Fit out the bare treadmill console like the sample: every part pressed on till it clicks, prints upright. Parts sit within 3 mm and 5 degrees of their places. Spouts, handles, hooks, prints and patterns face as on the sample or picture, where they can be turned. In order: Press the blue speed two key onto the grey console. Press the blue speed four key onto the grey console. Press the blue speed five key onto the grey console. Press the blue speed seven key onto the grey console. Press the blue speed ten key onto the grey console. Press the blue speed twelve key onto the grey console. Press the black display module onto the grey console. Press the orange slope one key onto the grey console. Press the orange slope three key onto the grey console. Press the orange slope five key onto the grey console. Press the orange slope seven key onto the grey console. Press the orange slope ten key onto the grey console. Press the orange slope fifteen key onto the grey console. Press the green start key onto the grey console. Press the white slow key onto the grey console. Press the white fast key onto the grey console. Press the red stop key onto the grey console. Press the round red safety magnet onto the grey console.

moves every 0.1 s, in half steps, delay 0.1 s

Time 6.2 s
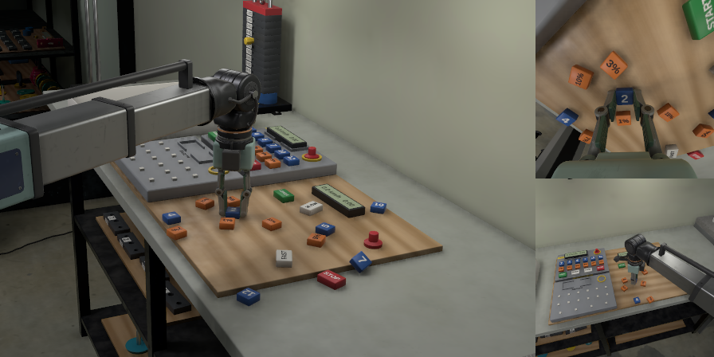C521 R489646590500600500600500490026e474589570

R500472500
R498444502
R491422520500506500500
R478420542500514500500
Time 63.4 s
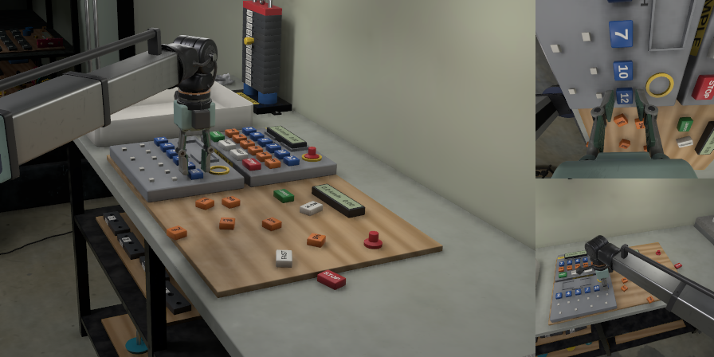C521 R468633622500600500590500543035e457578600

R582488480
R612498476500496500500
R631500471
R639500469500496500500
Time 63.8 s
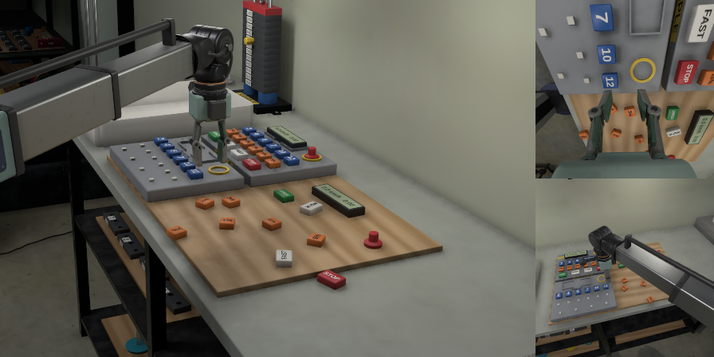C521 R480632620500600500590500544050e471576598

R641500469
R643500467500496500500
R643500467
R643500467500496498500
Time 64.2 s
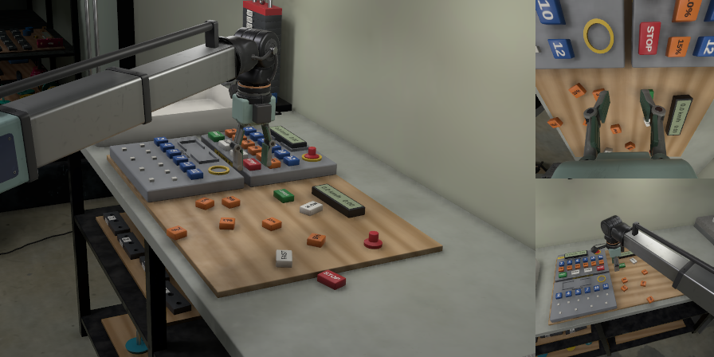C521 R502632615499600500589501546050e491576594

R643500467
R639502468500496498500
R631514471
R616526475500496500500
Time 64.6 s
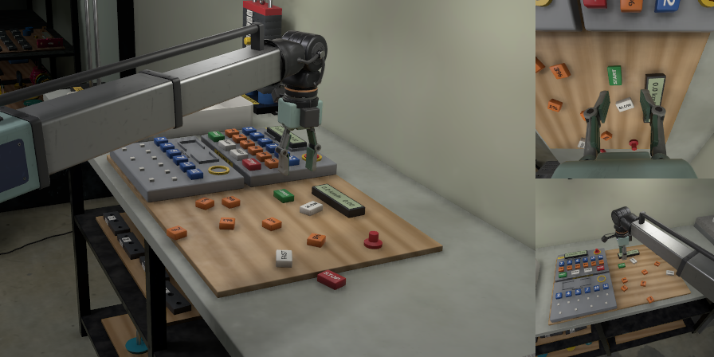C521 R527632610500600500588500548050e511577591

R588536481
R562536485
R535524491
hold
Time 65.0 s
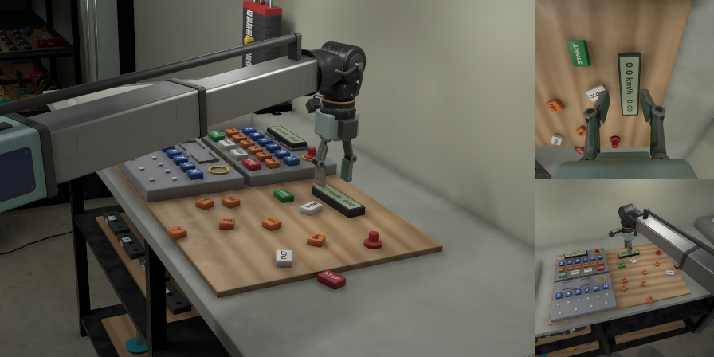C521 R539637608500600500587501549050e522581589

hold
R502502500
hold
hold
R498518502
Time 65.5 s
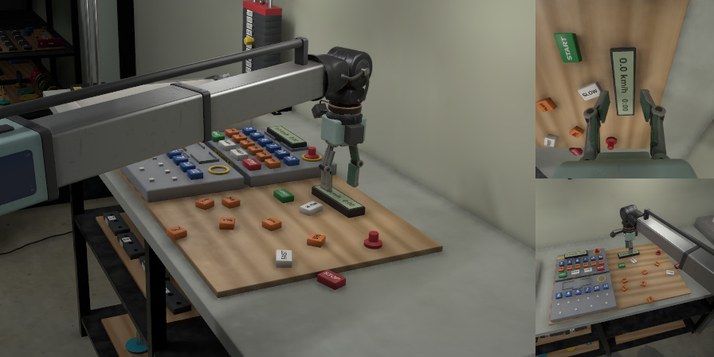C521 R540638607500600500587500549050e523582589

R497534505
R497546505500502500500
R498544502
R500530500
